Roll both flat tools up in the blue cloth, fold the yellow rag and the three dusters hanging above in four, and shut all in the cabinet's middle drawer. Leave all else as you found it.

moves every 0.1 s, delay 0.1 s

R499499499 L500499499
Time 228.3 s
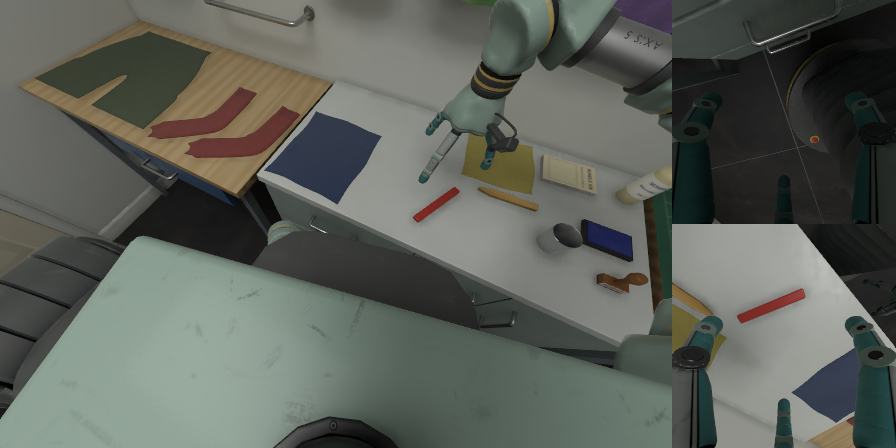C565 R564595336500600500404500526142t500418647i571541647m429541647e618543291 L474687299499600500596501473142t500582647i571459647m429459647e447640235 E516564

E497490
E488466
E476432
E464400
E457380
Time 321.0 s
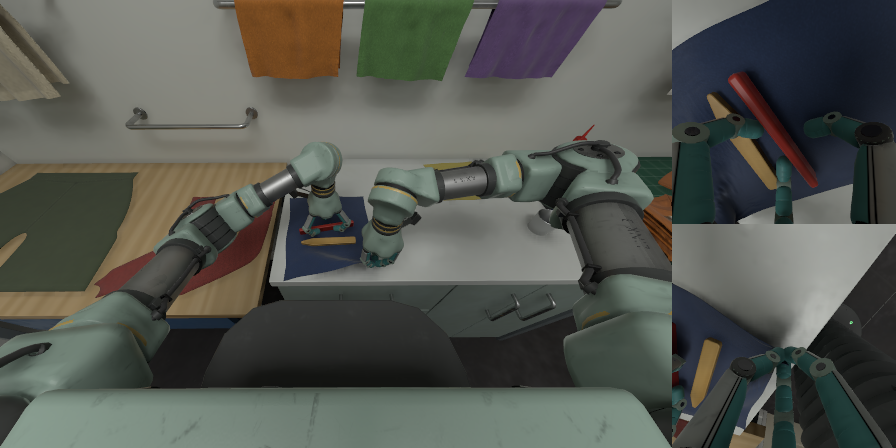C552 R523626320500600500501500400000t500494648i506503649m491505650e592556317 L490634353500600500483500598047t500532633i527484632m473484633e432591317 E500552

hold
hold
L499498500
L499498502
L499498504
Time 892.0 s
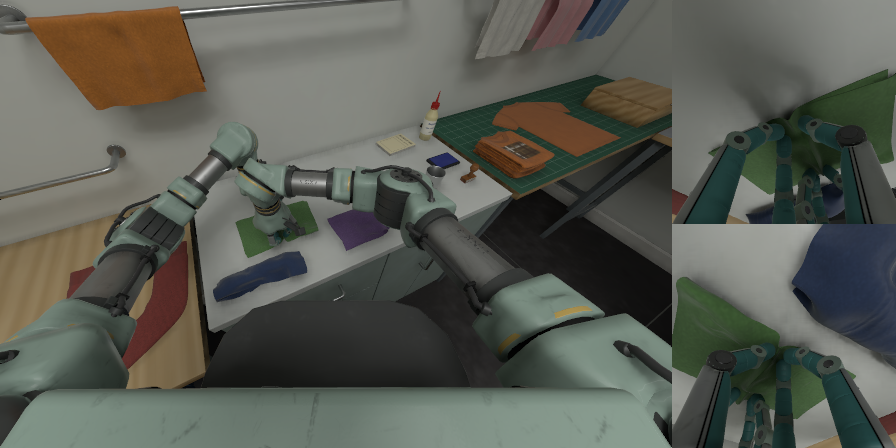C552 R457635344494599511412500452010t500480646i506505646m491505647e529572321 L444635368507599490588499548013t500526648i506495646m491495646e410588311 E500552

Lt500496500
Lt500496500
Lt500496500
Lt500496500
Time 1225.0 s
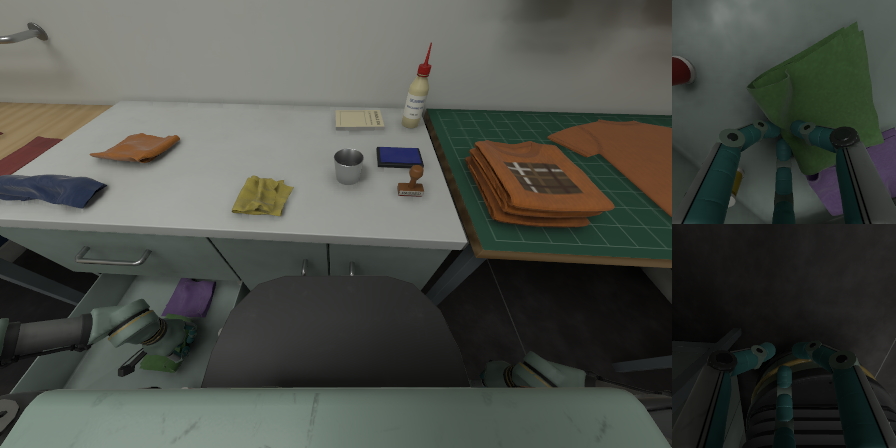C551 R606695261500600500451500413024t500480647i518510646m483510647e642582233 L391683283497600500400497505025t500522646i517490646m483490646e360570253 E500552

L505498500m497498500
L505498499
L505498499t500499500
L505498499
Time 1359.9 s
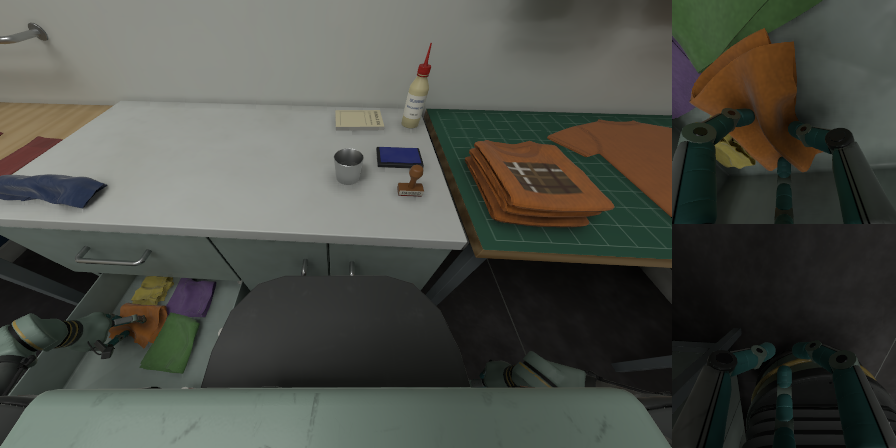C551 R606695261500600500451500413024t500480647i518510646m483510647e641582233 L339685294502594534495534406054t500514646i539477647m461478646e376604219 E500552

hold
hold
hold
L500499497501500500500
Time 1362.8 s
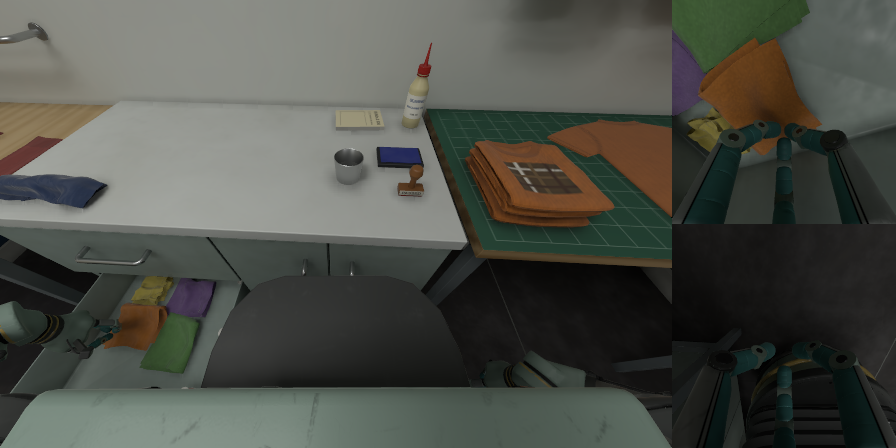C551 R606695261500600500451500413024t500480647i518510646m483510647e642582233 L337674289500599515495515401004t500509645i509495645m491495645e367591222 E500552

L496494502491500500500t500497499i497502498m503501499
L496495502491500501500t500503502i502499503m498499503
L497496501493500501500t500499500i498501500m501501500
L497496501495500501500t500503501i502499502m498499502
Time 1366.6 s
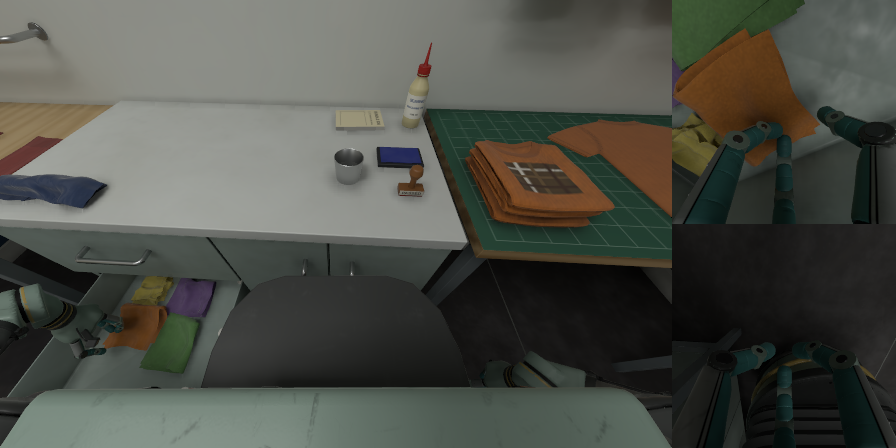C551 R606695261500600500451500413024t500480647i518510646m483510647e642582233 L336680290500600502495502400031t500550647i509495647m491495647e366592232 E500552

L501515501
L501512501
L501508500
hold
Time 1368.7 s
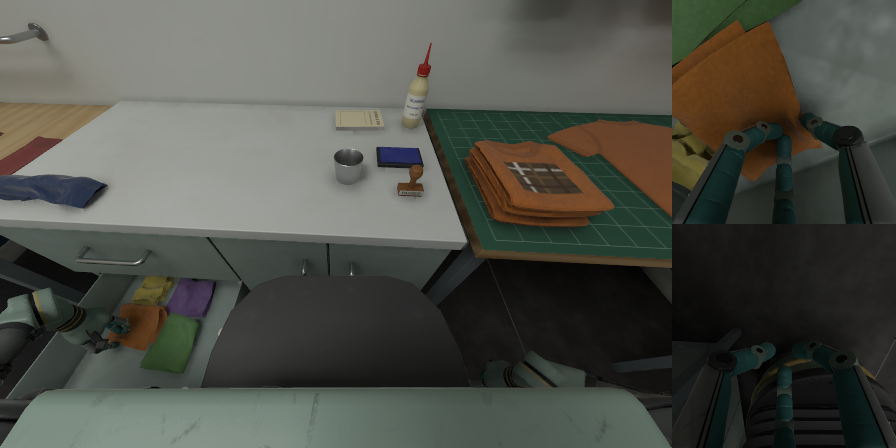C551 R606695261500600500451500413024t500480647i518510646m483510647e641582233 L336685291500600503495503400017t500529652i509495647m492495647e368596235 E500552

hold
L500501499
L500501497
L500501495
L500501494
L500501493500500500500t500498500
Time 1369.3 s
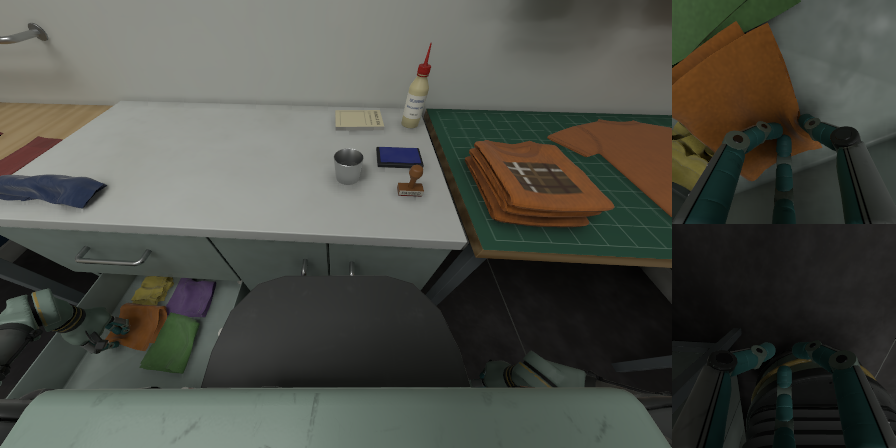C551 R606695261500600500451500413024t500480647i518510646m483510647e641582233 L336685290500600503495503400015t500527651i509495647m492495647e368596234 E500552

L500501492t500497500
L500501491t500497500
L500501491t500497500i500501500
L500501492499500500500t500497500
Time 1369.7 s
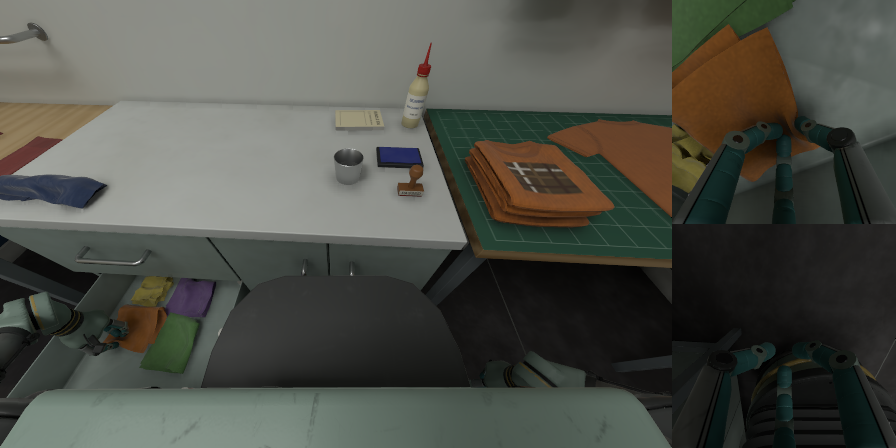C551 R606695261500600500451500413024t500480647i518510646m483510647e641582233 L336685288500600503495503400012t500522650i508494647m492495647e368596232 E500552

L500501493t500497500
Lt500496500
Lt500496500
Lt500496499
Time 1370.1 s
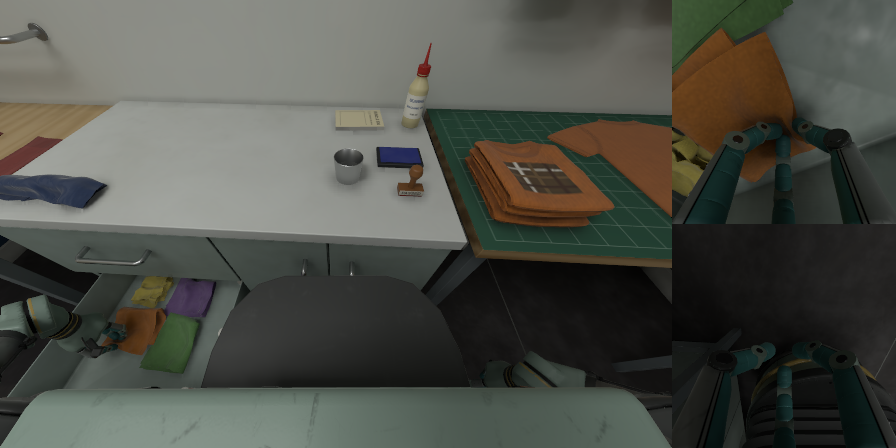C551 R606695261500600500451500413024t500480647i518510646m483510647e641582233 L336685286500600502495502400010t500518651i508494647m492494647e368595231 E500552

Lt500495499
Lt500495499
Lt500494499
hold
Lt500494499
hold
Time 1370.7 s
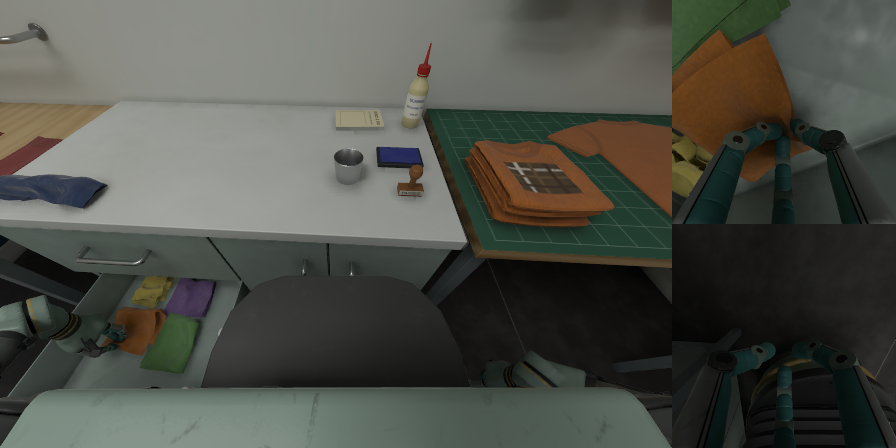C551 R606695261500600500451500413024t500480647i518510646m483510647e641582233 L336685286500600501495501400008t500516651i508494647m492494647e368595231 E500552

Lt500494499
hold
Lt500494499
hold
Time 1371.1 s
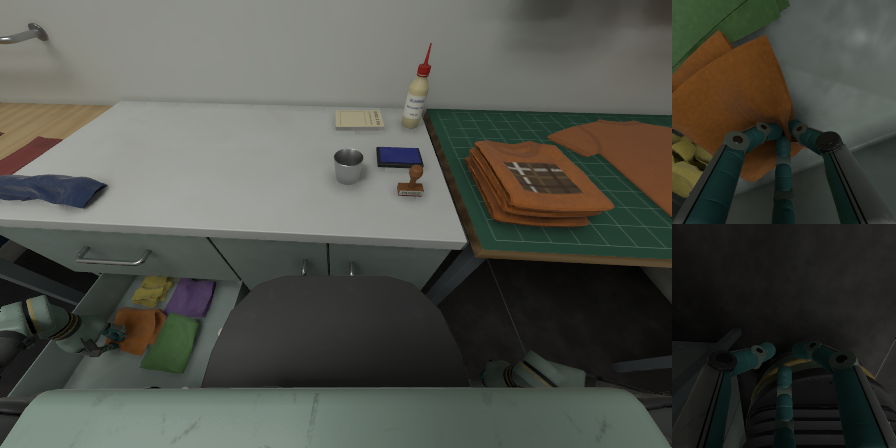C551 R606695261500600500451500413024t500480647i518510646m483510647e641582233 L336685286500600501495501400006t500513651i508493647m492494647e368595231 E500552

Lt500490496i496505500m504504500
L500501499499500500500t500490495
L500501499498500500500i495505499m505504499
L500501498497500500500t500485494i495505496m505505496
L500501498497500500500t500481491i489509492m511508492
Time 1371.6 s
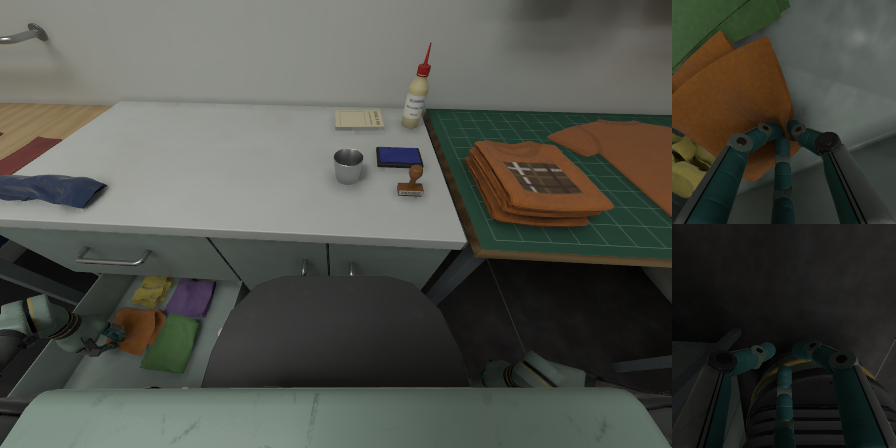C551 R606695261500600500451500413024t500480647i518510646m483510647e641582233 L335685286500600500495500400004t500512651i507493648m493494648e368595232 E500552

Lt500476488i484513488m517512488
Li484514487m518513487
Lt500478488i485514488
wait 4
L501498499501500500500
L501494499502500500500
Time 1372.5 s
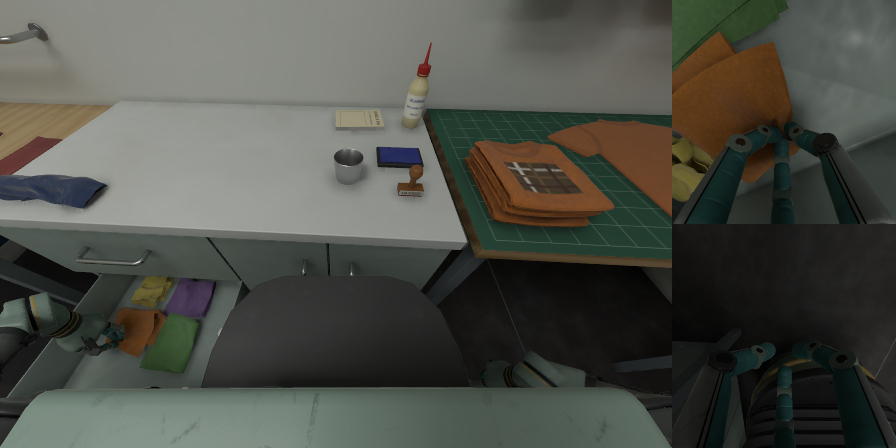C551 R606695261500600500451500413024t500480647i518510646m483510647e641582233 L336685285500600498495498400002t500509650i504492647m494493647e368595232 E500552

L501491500503500500500
L501487501504500500500
L501485501505500499500
L501484501506500499500
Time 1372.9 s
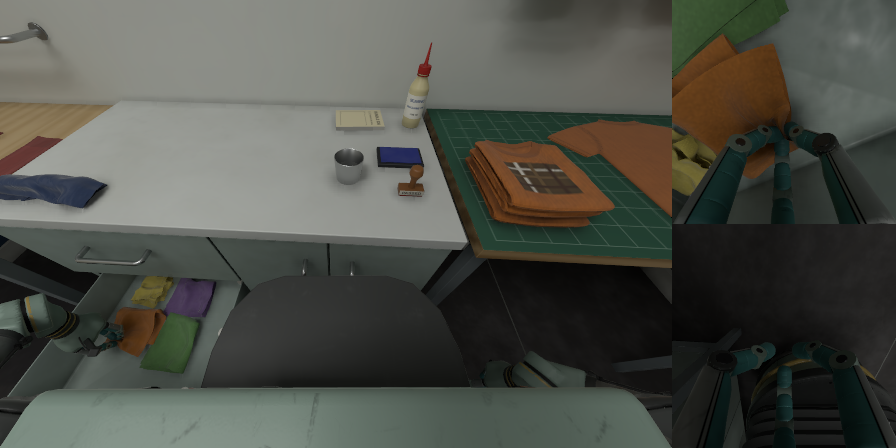C551 R606695261500600500451500413024t500480647i518510646m483510647e642582233 L336683286500600501495501400001t500509650i504492647m494493647e367593229 E500552

L500484501506500499500
L500485501506500500500
L500486502505500500500e500498489
L501489501504500500500
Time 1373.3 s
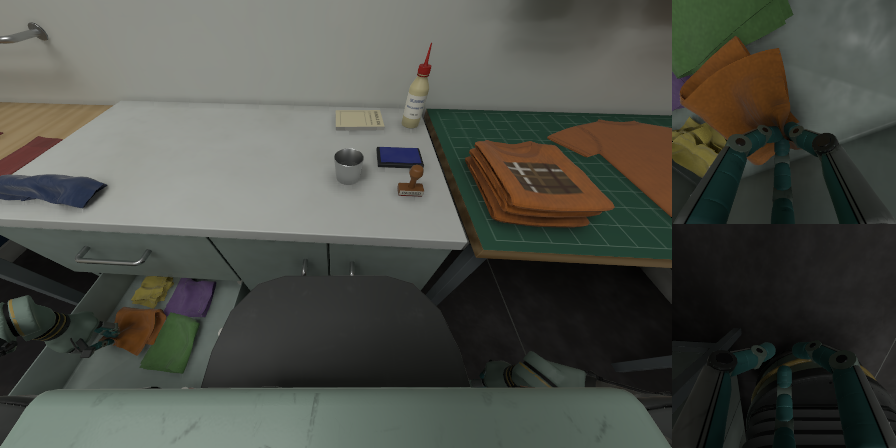C551 R606695261500600500451500413024t500480647i518510646m483510647e642582233 L336678286500600508495508400001t500508650i504492647m494493647e366590225 E500552

hold
L501496500
hold
L500498499
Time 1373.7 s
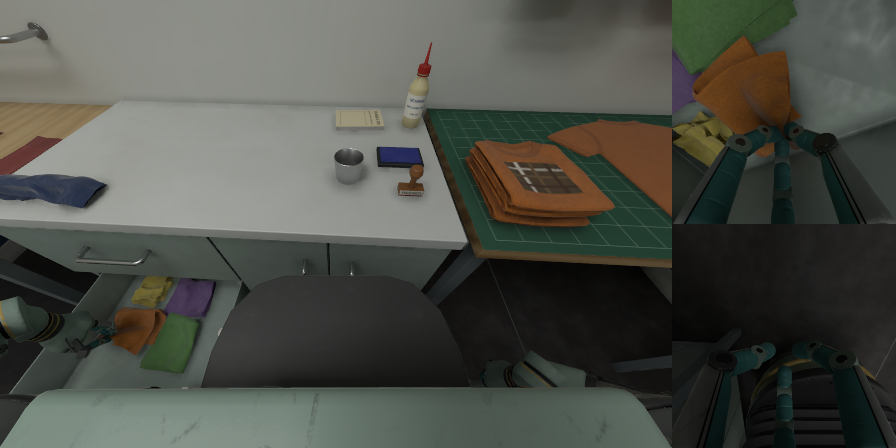C551 R606694261500600500451500413024t500480647i518510646m483510647e642582233 L336676287501599510495510401001t500508650i504492647m494493647e367590223 E500552

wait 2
L502498502
L503497504501500500500
L505496507
L506496508
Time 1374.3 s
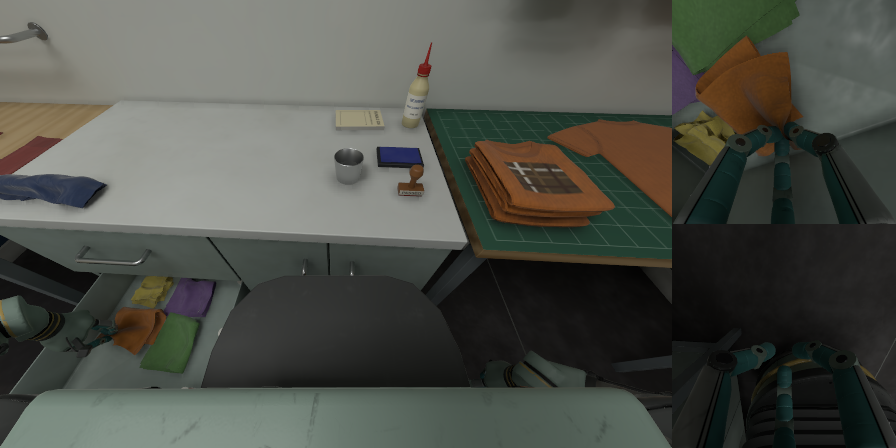C551 R606694261500600500451500413024t500480647i518510646m483510647e642582233 L337675288501599511495511401001t500508650i504492647m494493647e367590223 E500552

L507497509501500500500
L507498509
L506500509502500500500
L505502509502499500500
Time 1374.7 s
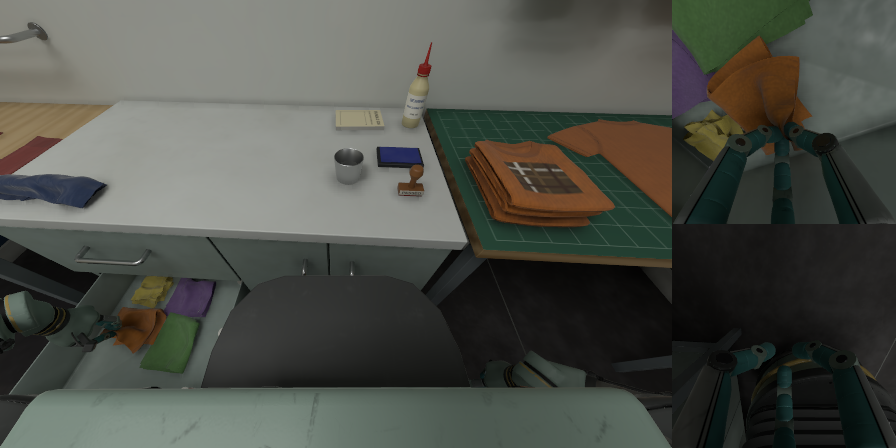C551 R606694261500600500451500413024t500480647i518510646m483510647e642582233 L339675291501599512495512401001t500508650i504492647m494493647e367591225 E500552

L504504509
L504506508501499500500
L503507507501499500500
L502506505
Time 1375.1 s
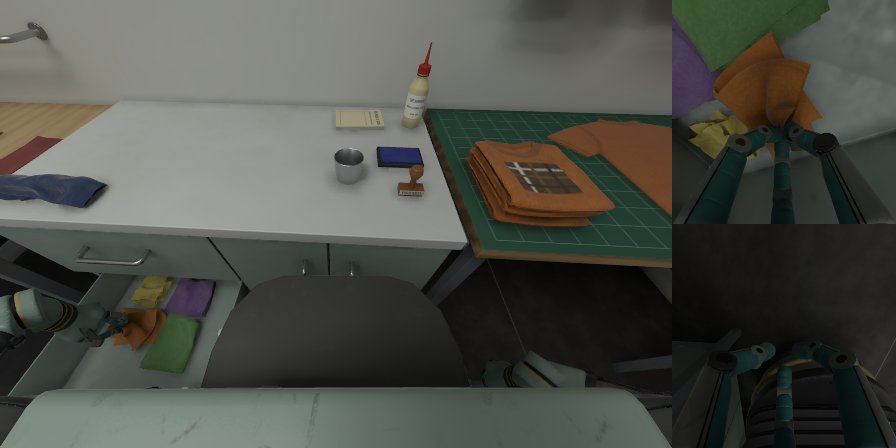C551 R606694261500600500451500413024t500480647i518510646m483510647e642582233 L340677293500599513496513401001t500508650i504492647m494493647e367593226 E500552

L501504503
hold
hold
hold
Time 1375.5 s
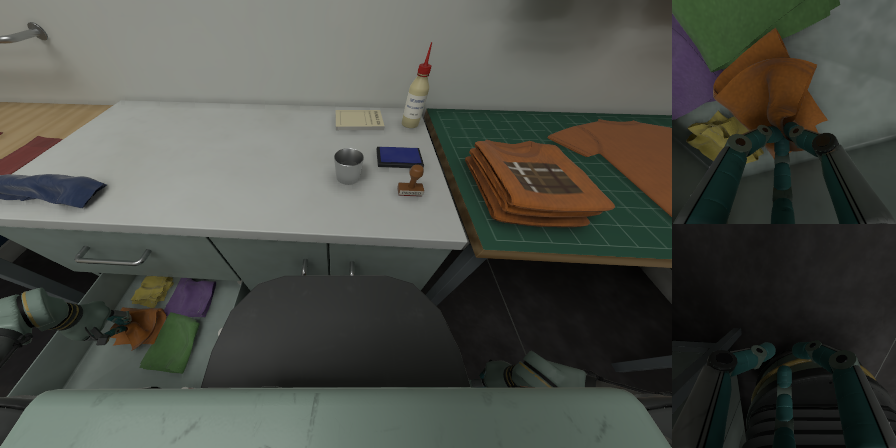C551 R606694261500600500451500413024t500480647i518510646m483510647e642582233 L340678295500599514497514401001t500508650i504492647m494493647e368595227 E500552

hold
L500498500
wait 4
L500499498
L500499496
L499500494
L499500493
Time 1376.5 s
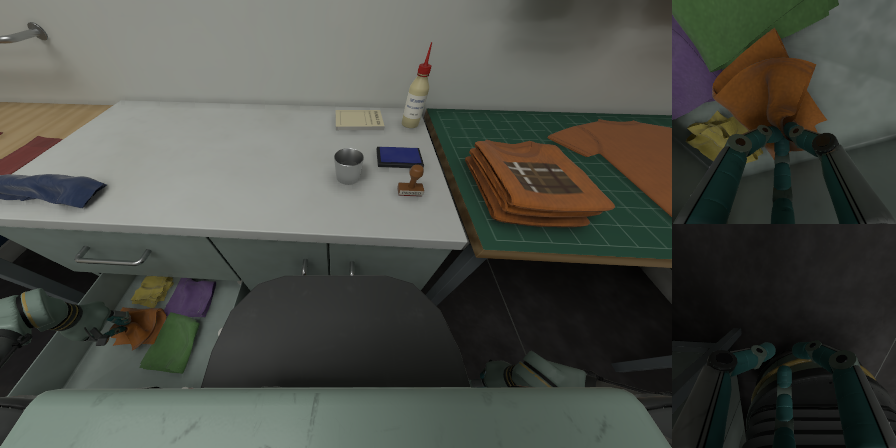C551 R606694261500600500451500413024t500480647i518510646m483510647e642582233 L340678294500599514497514401001t500508650i504492647m494493647e368594227 E500552

L499501492
L499502491
L499502492
L499502493
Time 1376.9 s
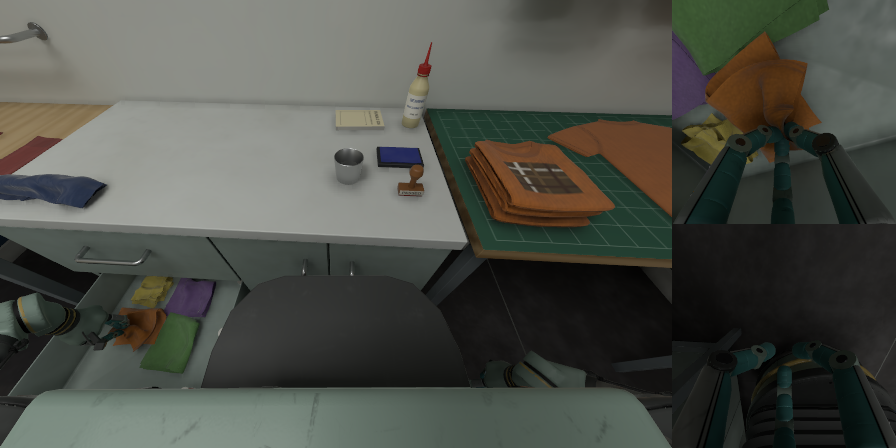C551 R606694261500600500451500413024t500480647i518510646m483510647e642582233 L340679291500599514497514401001t500508650i504492647m494493647e368594225 E500552

L499502494
L499503494
L498504495
L498504495
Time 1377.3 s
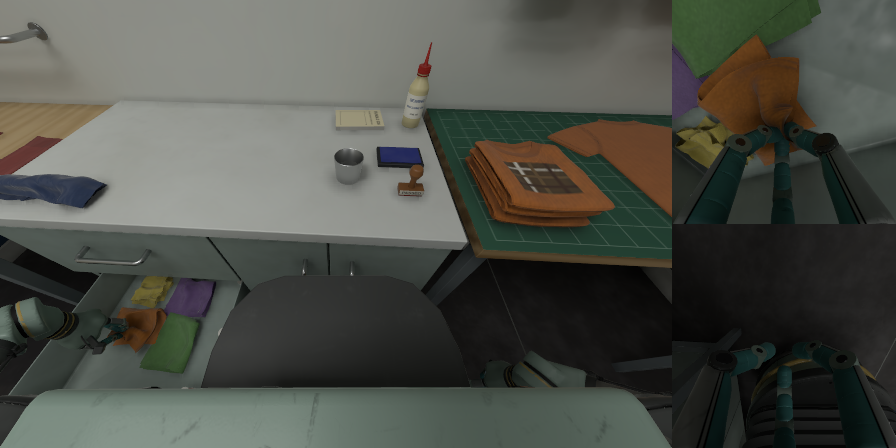C551 R606694261500600500451500413024t500480647i518510646m483510647e642582233 L339680290501599514497514401001t500508650i504492647m494493647e369595224 E500552

L498505496
L499506496
L499506497
L499506497
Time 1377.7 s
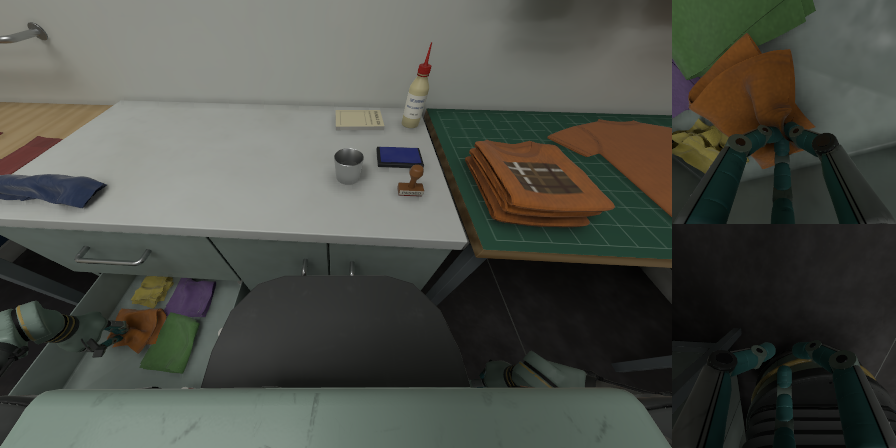C551 R606694261500600500451500413024t500480647i518510646m483510647e642582233 L339683288500599514497514401001t500508650i504492647m494493647e369596224 E500552

L499505498
L500504498
L500502499
Lm517513488
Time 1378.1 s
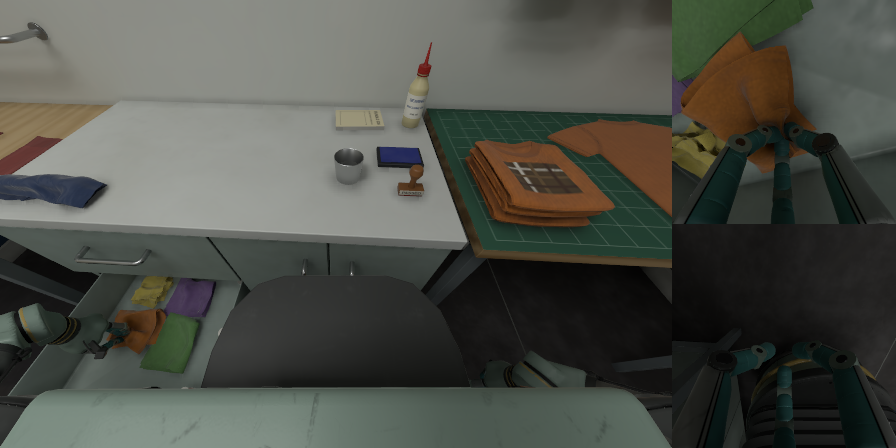C551 R606694261500600500451500413024t500480647i518510646m483510647e642582233 L339684288500599514497514401001t500508650i504492647m494493647e370597224 E500552

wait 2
Lt500504500
hold
Lt500504500
Lt500504500
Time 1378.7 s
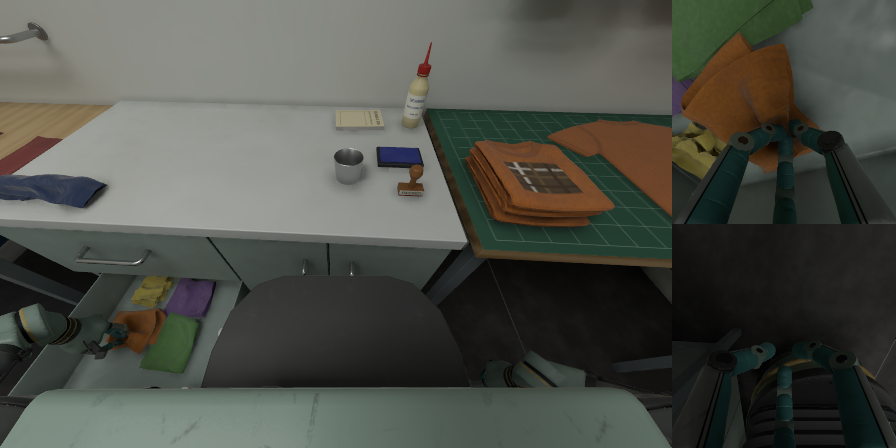C551 R606695261500600500451500413024t500480647i518510646m483510647e641582233 L338684288500599514497514401001t500516651i504499645m494500646e370597224 E500552

Lt500504499
Lt500504499
Lt500504499
Lt500504499
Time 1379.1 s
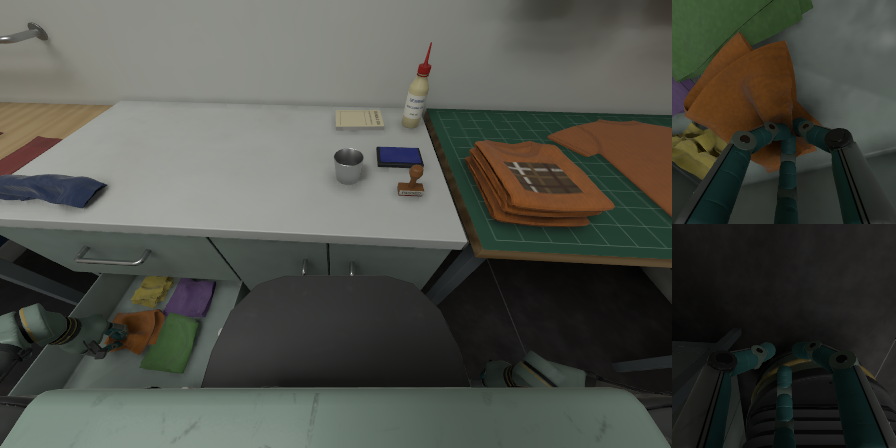C551 R606694261500600500451500413024t500480647i518510646m483510647e641582233 L338684288500599514497514401006t500521650i504503644m494504645e370597224 E500552

Lt500504499
Lt500505499
Lt500505499
Lt500505498
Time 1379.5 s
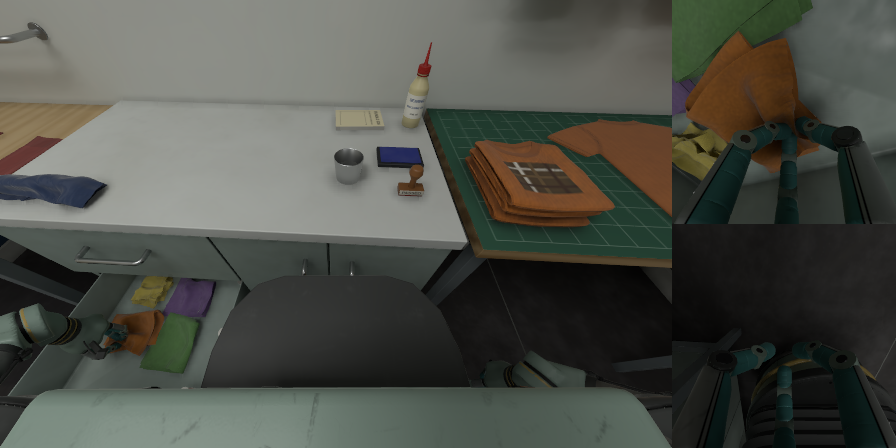C551 R606694261500600500451500413024t500480647i518510646m483510647e642582233 L339685288500599514497514401009t500525648i505504644m494504645e370597224 E500552

Lt500505498
Lt500507499
Lt500509500
Lt500510500
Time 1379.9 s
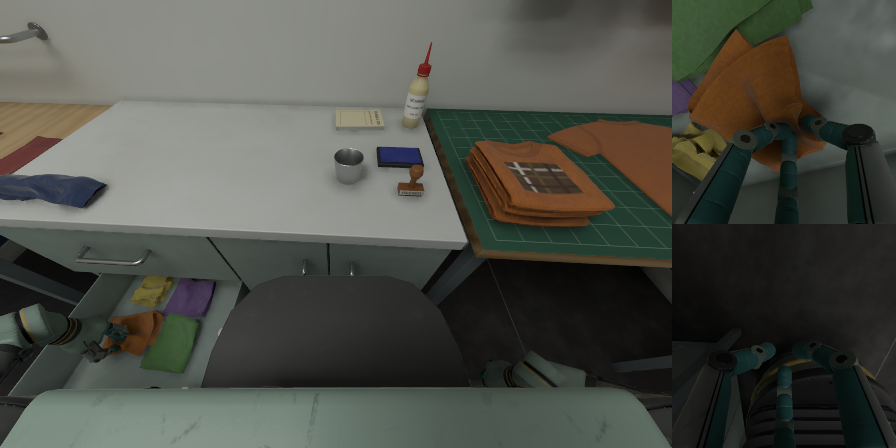C551 R606694261500600500451500413024t500480647i518510646m483510647e642582233 L339685288500599514497514401015t500533646i505504644m494504645e370597224 E500552

Lt500510500
Lt500508500
hold
hold
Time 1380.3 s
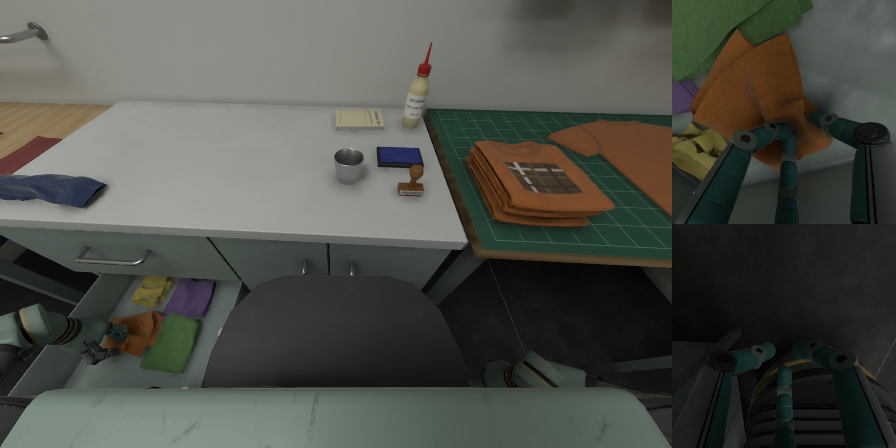C551 R606694261500600500451500413024t500480647i518510646m483510647e642582233 L339685288500599514497514401021t500543646i505504644m494504645e370597224 E500552

L500495500
L501491500
L502485501
L503481501
L504479501500501500500
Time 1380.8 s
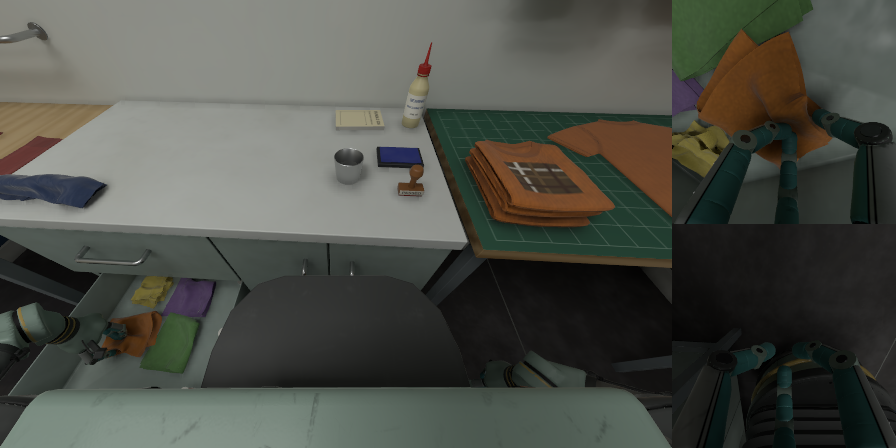C551 R606694261500600500451500413024t500480647i518510646m483510647e642582233 L339682288500599514497514401022t500544646i505504644m494504645e369595223 E500552

L504478501500503500500
L505479501499506500500
L506479501499508501500
L508479501499510501500
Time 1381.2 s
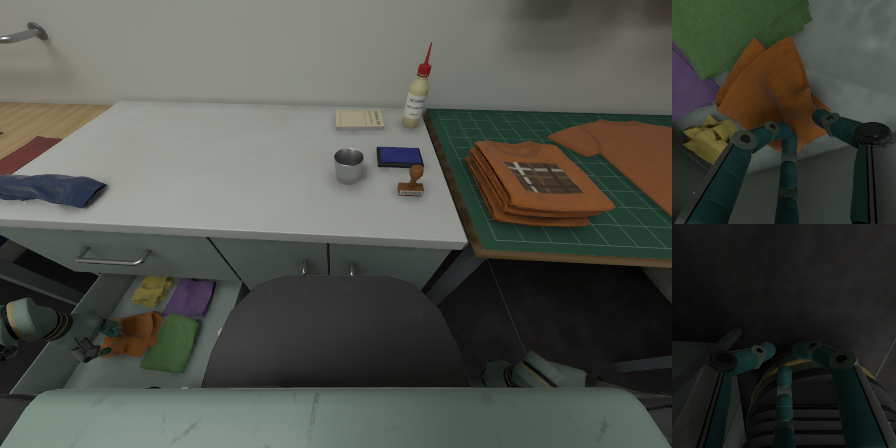C551 R606694261500600500451500413024t500480647i518510646m483510647e642582233 L340675289501599513493513401022t500544646i505504644m494504645e367590222 E500552

L509480500499510501500
L509481500499510501500
L509481500499510501500
L510483500499510501500
